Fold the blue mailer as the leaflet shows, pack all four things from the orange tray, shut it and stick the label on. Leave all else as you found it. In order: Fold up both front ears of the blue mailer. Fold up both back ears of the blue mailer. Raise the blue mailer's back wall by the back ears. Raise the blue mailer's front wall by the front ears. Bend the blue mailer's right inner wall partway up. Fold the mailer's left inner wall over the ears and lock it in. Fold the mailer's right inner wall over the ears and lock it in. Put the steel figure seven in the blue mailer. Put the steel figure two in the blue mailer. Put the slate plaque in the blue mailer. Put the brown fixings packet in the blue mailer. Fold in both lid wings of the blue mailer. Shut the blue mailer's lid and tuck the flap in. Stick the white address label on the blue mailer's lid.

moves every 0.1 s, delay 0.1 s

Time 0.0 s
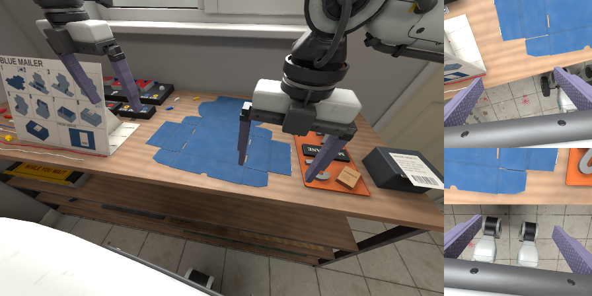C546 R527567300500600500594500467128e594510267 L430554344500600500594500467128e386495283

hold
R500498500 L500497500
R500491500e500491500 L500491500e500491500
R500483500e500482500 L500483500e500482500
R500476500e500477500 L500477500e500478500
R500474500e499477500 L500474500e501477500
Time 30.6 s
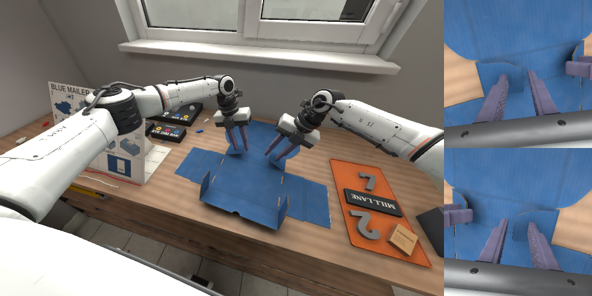C546 R552612351475596510589527463032e592542273 L519613364525596490589473463031e445541323

R531498496491500483500 L474498519506501519500
R529501497491500484500 L477500518505500517500
R518501498494500490500 L485500511503500510500
hold
L500500500501500501500
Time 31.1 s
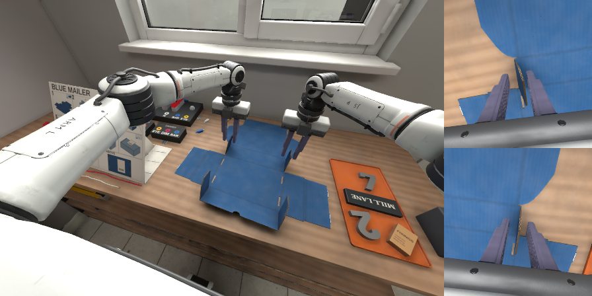C546 R565611349498600497592500461032e583538278 L508611372500600498592499462031e454538322

R500500500500500500468
hold
hold
hold
hold
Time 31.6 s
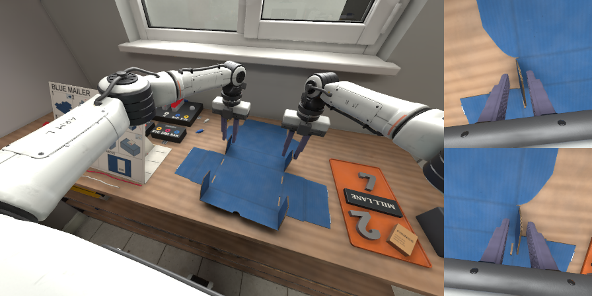C546 R565611349499600496592500461021e582538278 L508611372499600499592501462031e454538322

hold
hold
hold
R500498498507500497500 L498498498498500500500
R499495495513500495500e537486483 L497495495497500501500e502500500
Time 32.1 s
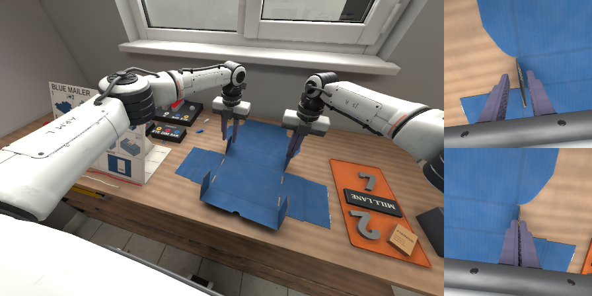C546 R565611348501600500592499461002e586537276 L508611372499600497592500462031e454538322

R498495493516500494500 L498494493497500501500
R497495492516500494500 L498495492496500501500e501494500
R496496491517499493500 L496495492496500502500
R496497491517499493500 L497495491496500502500
R496497491517500493500 L497497491496500502500
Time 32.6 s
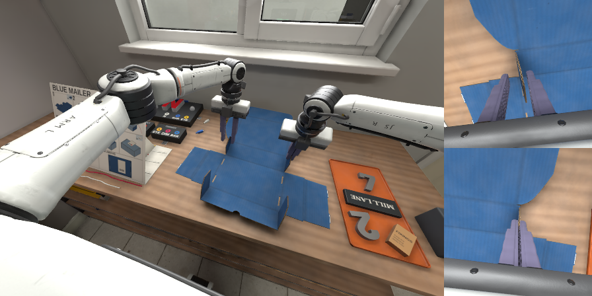C546 R563609344513594531592500461002e602531267 L506609368496599491592500462031e455536322

R496498491516500493500 L496497492496500502500
R496499491516499493500 L496498491496500501500
R497499490517499493500 L496498490496500501468
R497500490517500493500 L496499490496500502500
R496501491516500493500 L497499490496500502500
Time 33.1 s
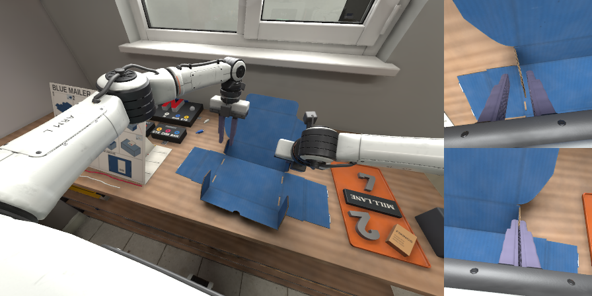C546 R561608339524579556592500461002e605530263 L504607363493599484592500462031e454536322

R497501494512499495500 L498500493497500501500
hold
R500500500
R500500501
R500500501501500499500
hold
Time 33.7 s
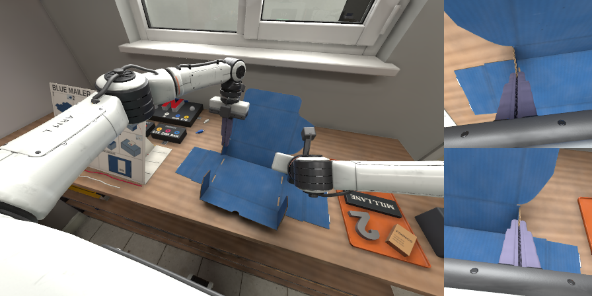C546 R560608337527570566592500461002e605532264 L503607361492598482592500462001e454537322

hold
R500500501501500499528
hold
hold
hold
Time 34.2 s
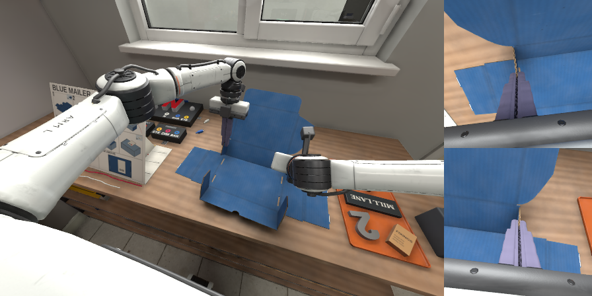C546 R560608337528570565592500461002e605532264 L503607361492598481592500462001e454537322

hold
hold
hold
hold
R500496499 L499501500502500499500
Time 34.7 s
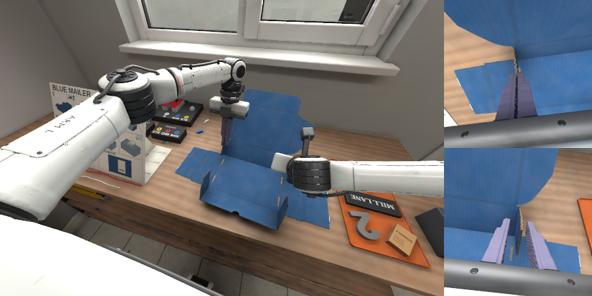C546 R560608337528570566592500461030e605533264 L503607361492598480592500462001e455537322

R499484498499500501500 L498502497508500497500
R498473496497500502494 L497502494513500496500
R495475488492500503500 L496503493515500494500e453491501
R492485479485500505484 L496503492516500494500
R488493467477500509500 L496504492516500494500
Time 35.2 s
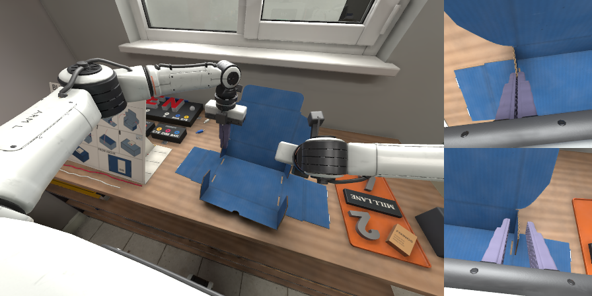C546 R558597332524578557592500461028e607525261 L502607358500600502593501462001e434533323

R484497458471500512479 L496504491516501494500
R482498453468500513500 L496505491516501494500
R480499451468500513495 L496506492516500494500
R479500450474500510500 L497506493516500494500
R479503448482500507500 L497506492516501494500
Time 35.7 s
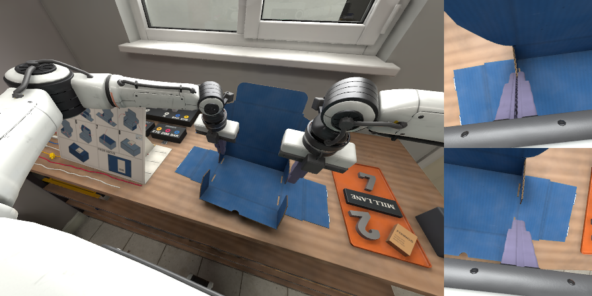C546 R548596307503600509592500462000e608523260 L500610353513594532593500462001e418533320

R480505448490500504500 L497507492516501494500e485504495
R482505453 L498508493515500495500
R488504470 L499510496510500497500
L499513499
L499513500
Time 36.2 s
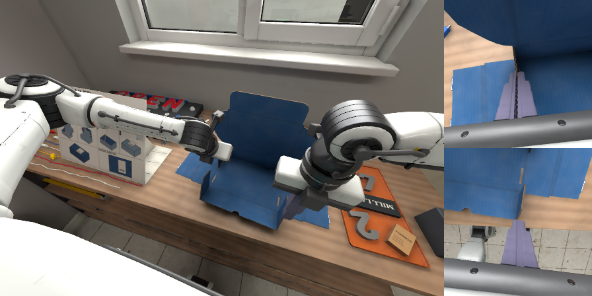C546 R540598288500600501592500462000e609524259 L499613351521584551593500462001e413537319

R500501501
hold
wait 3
R501500503
hold
R500501503
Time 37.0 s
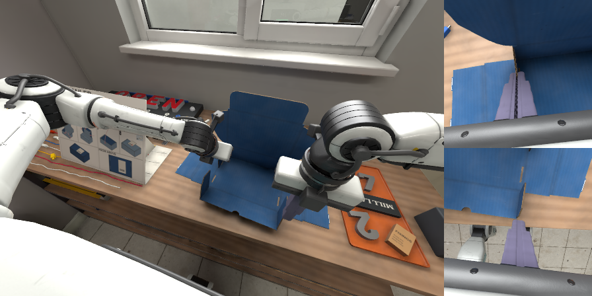C545 R540598288500600500592500462000e609524259 L499613351521584551593500462001e413537319

hold
hold
R500500501
R499505501
R498516500500501500500
R501518506
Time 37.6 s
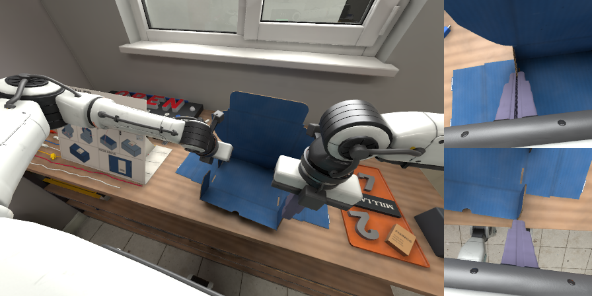C545 R539600288500600500592500461000e609526260 L499613351521584551593500462001e413537319

R507508520500501500500
R511500529e498498501
R512499531
R512504528
R511508525
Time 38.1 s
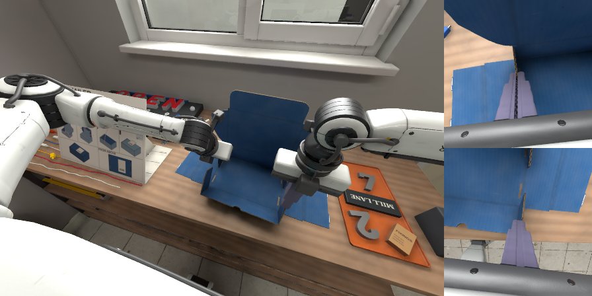C545 R544602300500600500592500460000e608526261 L499613351521584551593500462001e413537319

R510510524
R510511524
R509509521
hold
R502504504
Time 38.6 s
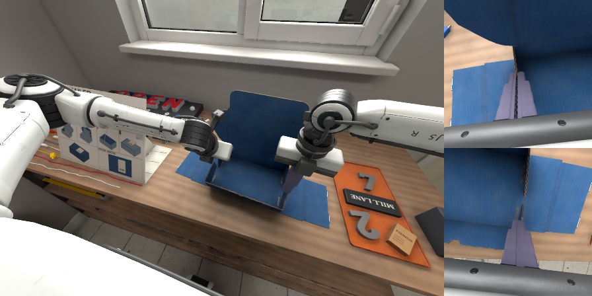C545 R549605310500600500592500460000e606529263 L499613351521584551593500462001e413537319

hold
hold
R504505511
R507509519
R508511521
